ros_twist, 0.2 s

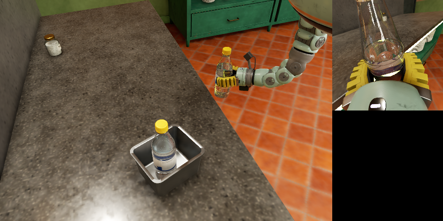R 394 78 828, 64 75 -18, 76 -65 0, 57. Camera -350 483 1420, 71 -16 -68, -27 -96 -5

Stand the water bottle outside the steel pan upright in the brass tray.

twist: {linear: {x: 0.001, y: -0.002, z: -0.058}, angular: {x: 0.00, y: 0.00, z: 0.00}}
gripper: {position: 0.048}
